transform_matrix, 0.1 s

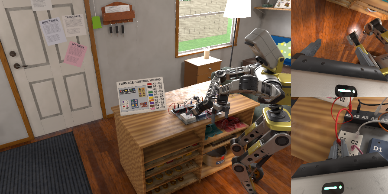R 564 6 72, 72 -27 -64, -35 -94 0, 11. L 331 190 170, 0 0 -100, -72 -70 0, 110. Base. Camera 426 1515 990, 28 -85 -45, -96 -28 -5
right matrix: 0.602 -0.347 0.719 0.564 -0.223 -0.938 -0.266 0.006 0.767 0.000 -0.642 0.072; gripper: 0.011
left matrix: 0.699 -0.715 0.003 0.331 -0.715 -0.699 0.003 0.190 0.000 -0.004 -1.000 0.170; gripper: 0.110
base: 0.000 0.000 0.000

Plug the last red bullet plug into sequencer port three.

right matrix: 0.602 -0.347 0.719 0.565 -0.222 -0.938 -0.267 0.007 0.767 0.001 -0.642 0.065; gripper: 0.000
